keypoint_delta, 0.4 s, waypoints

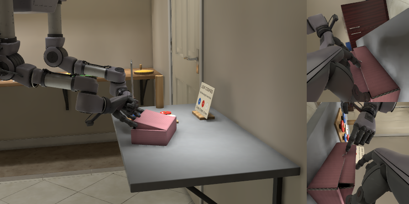R -76 370 1386, 83 56 2, 17 -29 94, 43, tips 15 7 124, 24 86 125, 5 44 74, -11 40 66, -27 38 59. L -64 395 1528, 82 45 -36, 38 5 92, 41, tips 15 -8 124, 24 -85 126, 5 -43 74, -11 -40 66, -27 -37 60. Base. Camera 1247, -1 21 98, 100 3 0

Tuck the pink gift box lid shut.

R498509503497502499496508491t500500500i499495500m500500500r500500500l500500500 L509493508491510488494502497t503496500i500500500m500500500r500500500l500500500 B500500500
